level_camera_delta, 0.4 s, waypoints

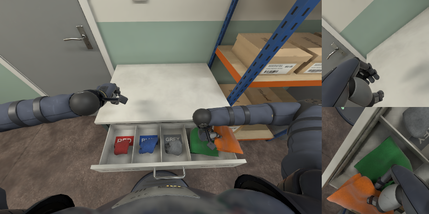R 289 540 218, 89 45 3, -45 89 -1, 4, tips 15 28 125, 21 48 125, 8 48 125, -13 47 122, -28 49 109. L -216 395 364, -2 95 31, 6 31 -95, 27, tips 15 -26 124, 21 -67 125, 4 -68 125, -12 -68 122, -28 -69 109. Base. Head -5 52. Camera 1310, 0 79 62, 100 0 0

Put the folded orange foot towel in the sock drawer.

R493508499499500502496t504542481i497479490m497490495r500501500l500500500 L500500500500500500499t500500500i500500500m501500500r500501500 B500500500 E500500
